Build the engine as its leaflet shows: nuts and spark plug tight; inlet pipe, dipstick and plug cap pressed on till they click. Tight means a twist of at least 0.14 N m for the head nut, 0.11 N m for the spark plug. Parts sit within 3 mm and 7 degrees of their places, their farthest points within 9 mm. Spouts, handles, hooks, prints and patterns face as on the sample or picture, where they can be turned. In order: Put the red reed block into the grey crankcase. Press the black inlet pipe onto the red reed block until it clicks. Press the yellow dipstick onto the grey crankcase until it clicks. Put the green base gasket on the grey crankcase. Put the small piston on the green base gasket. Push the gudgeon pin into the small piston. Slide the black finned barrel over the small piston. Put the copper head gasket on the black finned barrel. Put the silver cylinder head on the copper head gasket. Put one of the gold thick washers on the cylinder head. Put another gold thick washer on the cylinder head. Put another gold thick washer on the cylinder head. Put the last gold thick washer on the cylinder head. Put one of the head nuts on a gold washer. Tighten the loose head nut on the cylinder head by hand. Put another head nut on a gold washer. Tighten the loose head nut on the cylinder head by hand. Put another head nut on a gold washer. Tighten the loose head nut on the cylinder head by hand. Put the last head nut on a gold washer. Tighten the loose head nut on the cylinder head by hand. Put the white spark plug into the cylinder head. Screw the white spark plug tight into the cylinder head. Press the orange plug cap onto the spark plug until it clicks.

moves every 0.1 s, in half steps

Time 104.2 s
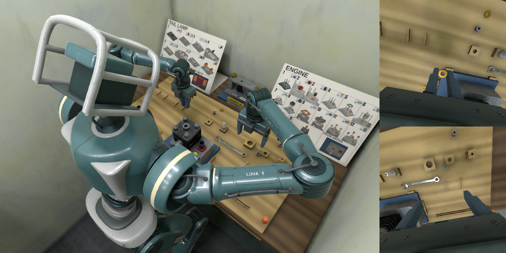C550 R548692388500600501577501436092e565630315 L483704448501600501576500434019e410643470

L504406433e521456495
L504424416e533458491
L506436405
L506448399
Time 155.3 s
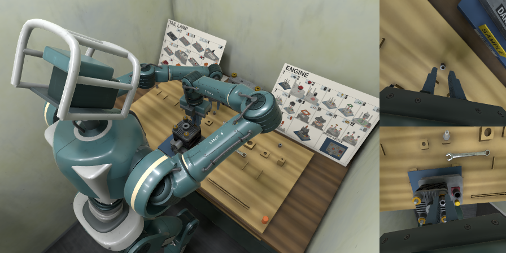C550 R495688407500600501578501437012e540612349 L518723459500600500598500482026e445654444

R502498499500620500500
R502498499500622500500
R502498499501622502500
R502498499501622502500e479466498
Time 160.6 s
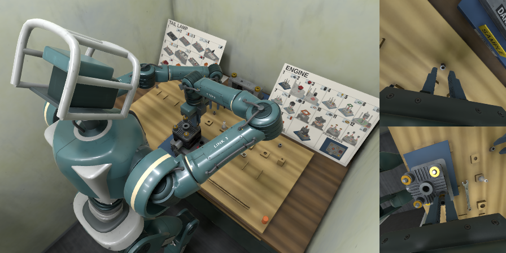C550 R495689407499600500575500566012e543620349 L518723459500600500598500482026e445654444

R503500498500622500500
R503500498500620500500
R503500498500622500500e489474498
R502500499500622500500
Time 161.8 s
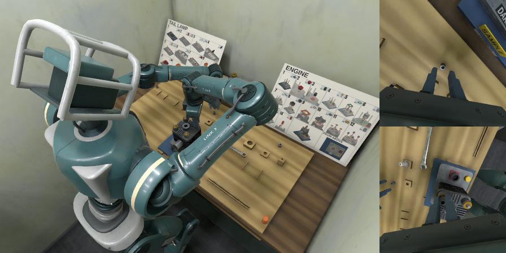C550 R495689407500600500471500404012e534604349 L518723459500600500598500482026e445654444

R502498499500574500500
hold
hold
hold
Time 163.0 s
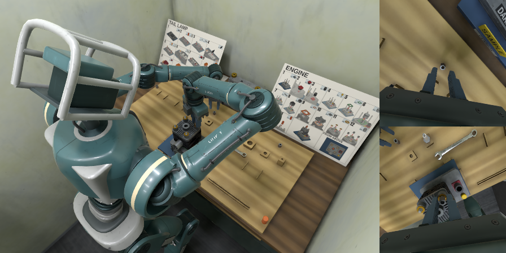C550 R495689407499600500564501423020e539611349 L518723459500600500598500482026e445654444

R500500500500374500500
R500500500500374500500
R500500500502374499500
R500500500500374500500e507518500
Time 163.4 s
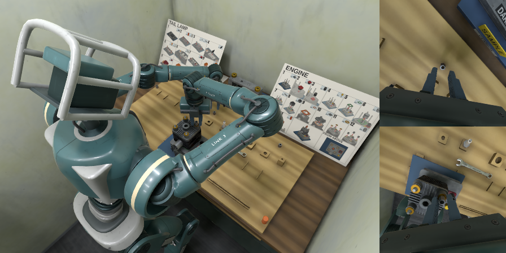C550 R495689407500600501600500501020e542617349 L518723459500600500598500482026e445654444

R500500500500374500500
R498500501500374500500
R500502500500376500500
R500502500500374500500e506516501
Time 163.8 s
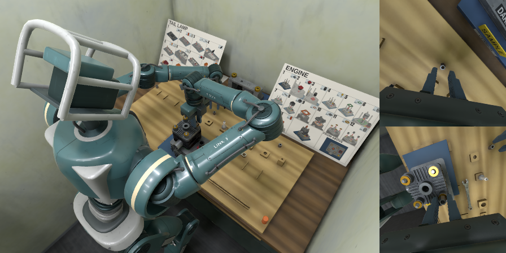C550 R495689407500600501561500579020e543621349 L518722459500600500598500482026e445654444

R500500500500374500500
R500500500500372500500
R500500500500374500500
R500500500499374498500
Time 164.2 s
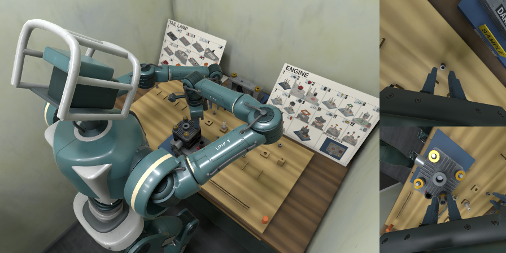C550 R496689407499600501476499597020e544625349 L518722459500600500598500482026e445654444

R499500498500374500500e503510500
R500500500500374500500
R500500500500376500500
R500500500500384500500
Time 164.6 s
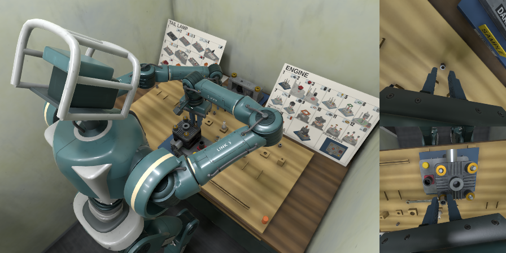C550 R495689407500600501409499542020e545628350 L518722459500600500598500482026e445654444

R500500500500424500500
hold
hold
hold
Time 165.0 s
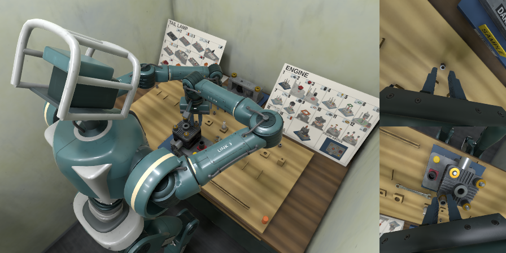C550 R495689407499600501400499510020e545630350 L518723459500600500598500482026e445654444

R500500500500500500480
hold
hold
hold
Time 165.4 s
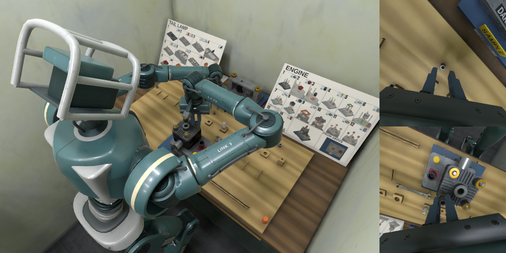C550 R495689407499600501400499510012e545629350 L518722459500600500598500482026e445654444

hold
hold
R502500499500548500500e497488500
R502500499500596500500
R502500499500620500500
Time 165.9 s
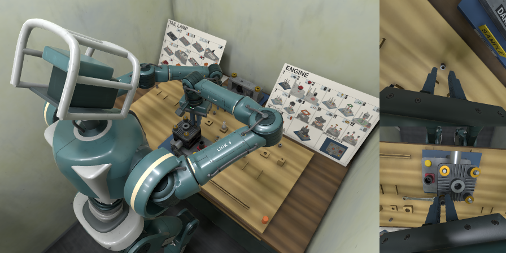C550 R495689407499600501414499550012e545628350 L518722459500600500598500482026e445654444

R502500499500622500500
R503500500500622500500e494482499
R503500500500624500500
R503500500500624500500
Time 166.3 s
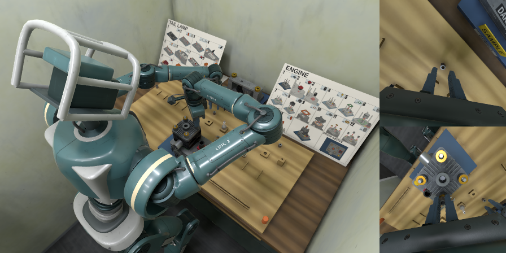C550 R495689407500600501482499598012e544625350 L518722459500600500598500482026e445655444

R502500499500622500500e496480498
R502500499500624500500
R503500498500624500500
R503500498500624500500e493480497
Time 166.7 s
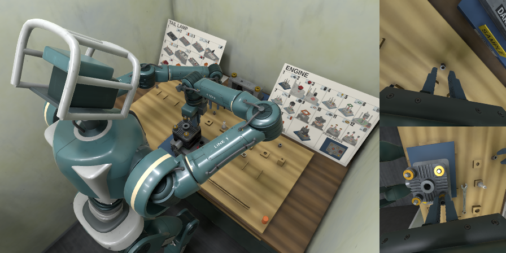C550 R495689407500600501564500577012e543621350 L518723459500600500598500482026e445654444

R503500498500622500500
R503500498500624500500
R503500498500624500500e492476499
R503500498500622500500
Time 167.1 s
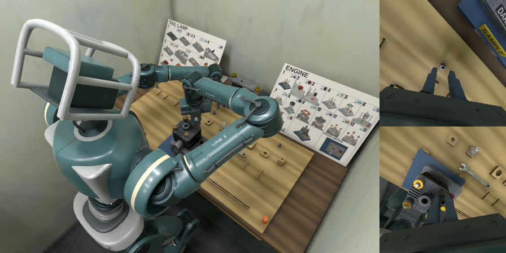C550 R495689407499600501600501500012e542617349 L518722459500600500598500482026e445654444

R502500499500622500500
R502500499500622500500e489474498
R502500499500622500500
R502500499500622500500
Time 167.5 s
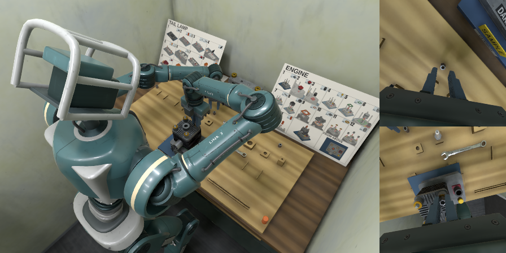C550 R495689407500600501565501424012e539612349 L518723459500600500598500482026e445654444

R502500499500616500500
R502500499500574500500
R502500499500530500500
hold
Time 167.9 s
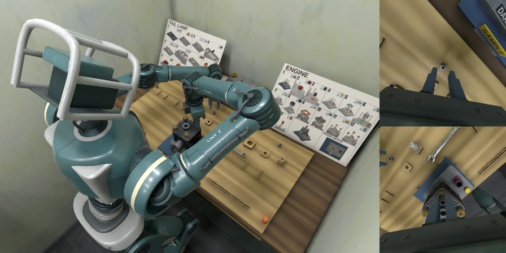C550 R495689407500600501527501404012e538609349 L518722459500600500598500482026e445654444

hold
R502500499500530500500e492486499
R502500499500558500500
R502498499500572500500
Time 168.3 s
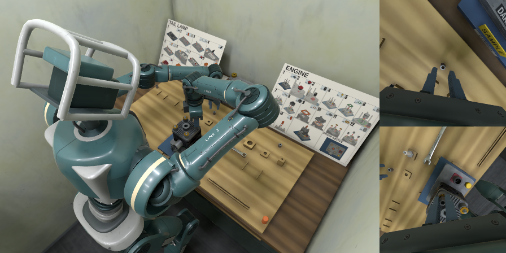C550 R495689407500600501502501400012e537607349 L518722459500600500598500482026e445654444

R502498499500568500500
R502498499500546500500
R502498499500520500500
hold
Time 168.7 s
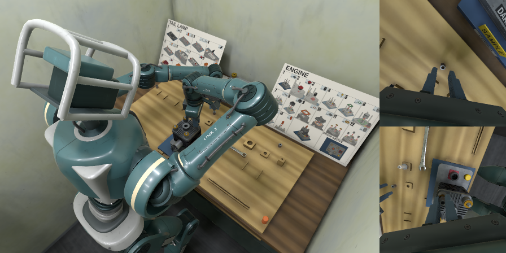C550 R495689407500600501475500403012e535605349 L518722459500600500598500482026e445654444

hold
R502498499500526500500
R502498499500552500500
R500498500500564500500
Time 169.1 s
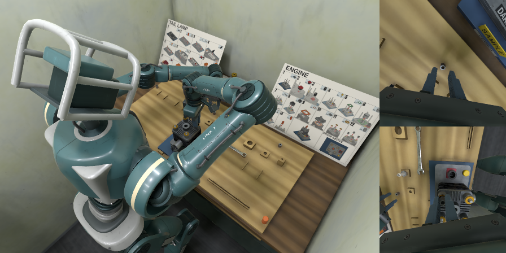C550 R495689407500600501454500411012e534604349 L518722459500600500598500482026e445654444

R500498500500560500500
R501498502500540500500
R503498500500518500500
hold
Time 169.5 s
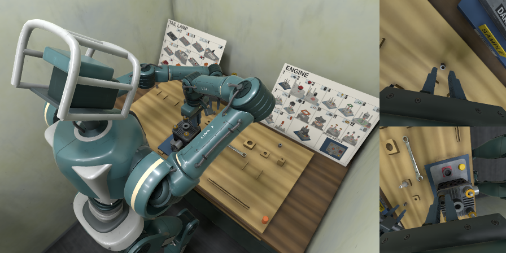C550 R495689407500600500435500424012e533602349 L518722459500600500598500482026e445654444

hold
R501498502500468500510
R500498500500430500508
R500498500500400500500
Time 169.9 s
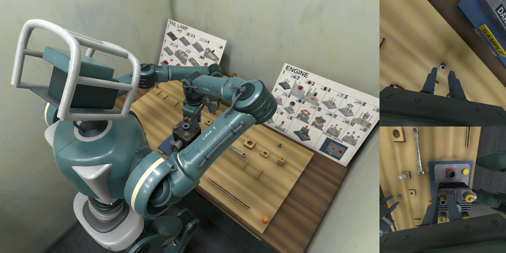C550 R495689407499600501462500408020e534603349 L518722459500600500598500482026e445654444

R499502498500384500500e517526500
R500502500500378500500
R500500500500376500500
R500500500500374500500
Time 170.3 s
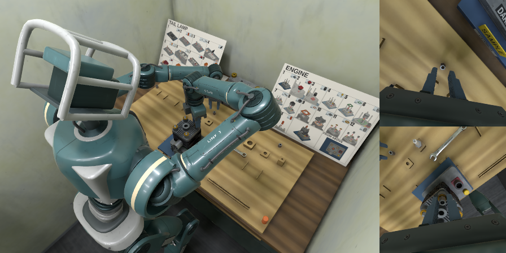C550 R495689407499600500546501411020e538609349 L518722459500600500598500482026e445654444

R500502500502374499500
R500502500502374499500e510522500
R500500500499382498500
R500498500499424498500
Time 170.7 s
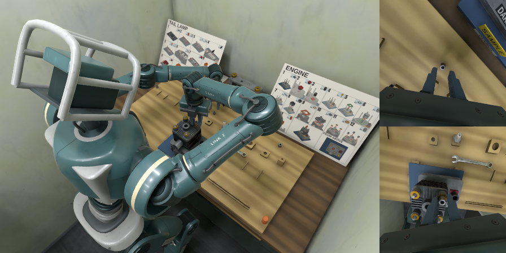C550 R495689407500600500597500476020e540615349 L518723459500600500598500482026e445655444

R500500500500470500500
hold
hold
R500500500500500500480
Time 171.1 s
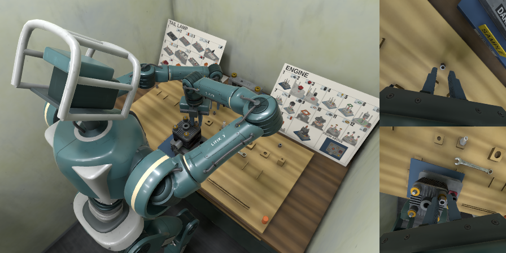C550 R495689407500600501598500481020e541615349 L518722459500600500598500482026e445654444

hold
hold
hold
hold
hold
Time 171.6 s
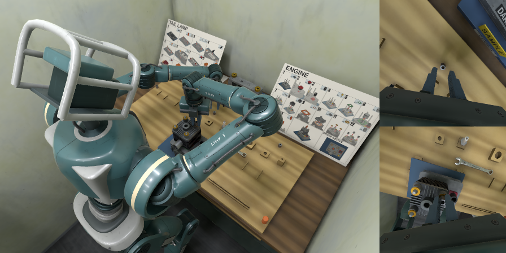C550 R495689407500600501598500482012e541615349 L518722459500600500598500482026e445655444

R502500499500550500500
R502500499500590500500
R502500499500576500500
hold
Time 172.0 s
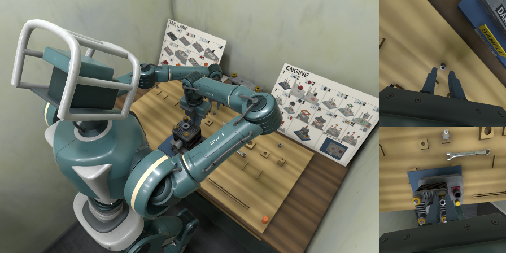C550 R495689407500600501582501443012e540614349 L518722459500600500598500482026e445655444

R502500499500510500500
hold
R502500499500508500500
R502500499500532500500
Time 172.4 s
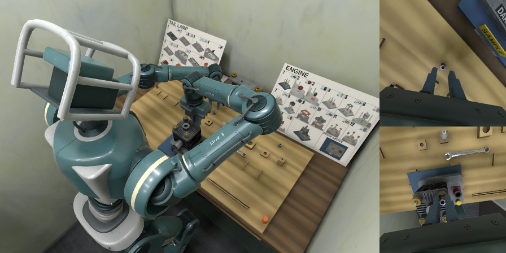C550 R495689407499600501580501440012e540614349 L518723459500600500598500482026e445655444

R502500499500560500500e490480500
R502500499500574500500
R502500499500572500500
R502500499500550500500
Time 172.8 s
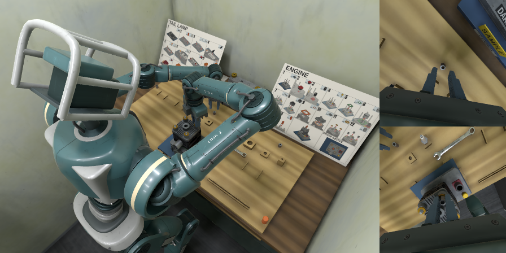C550 R495689407500600501546501411013e538610349 L518722459500600500598500482026e445654444

hold
R502500499
hold
R502500499500502500514 L500504500
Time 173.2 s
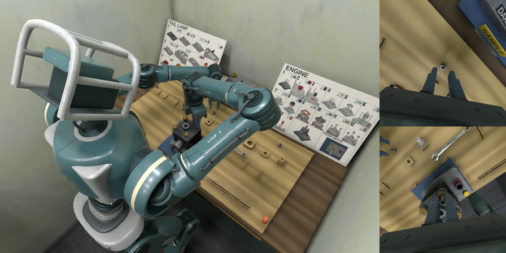C550 R495689407500600501541501409014e538610349 L518723459500600500598500482026e445654444

L500522500500502500500
L502544499500504500500
L502550499500504500500
R500498500 L500544500
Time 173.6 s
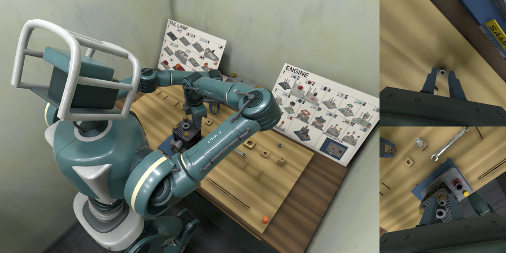C550 R496689407500600501541501409027e538610349 L518731459500600500598500480026e446658442

R500490500 L501524502
R503482500
R517476500500492500500
R539478499500482500500 L500500500
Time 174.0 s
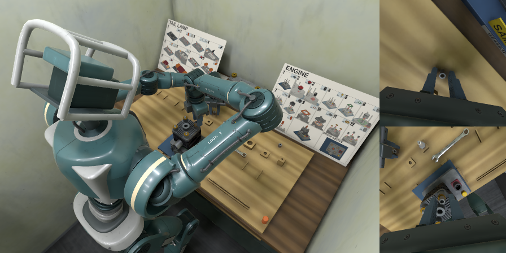C550 R498685407500600501544501410027e538609347 L518733459500600500598500480026e447660440

R574498501500466500500
R603522499499454498500
R620540499499452498500
R622546498500454500500
